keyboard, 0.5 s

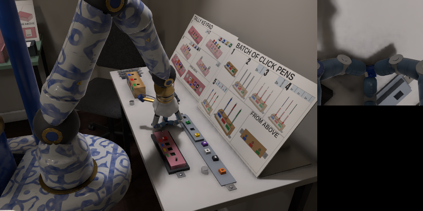R 21 591 853, 4 94 34, 76 -25 60, 13, tips 0 -15 132, 13 7 132, -12 7 132. Camera 596, -1 52 86, 100 2 0

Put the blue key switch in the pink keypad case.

> r40 s48 k19 e21 j6 x13
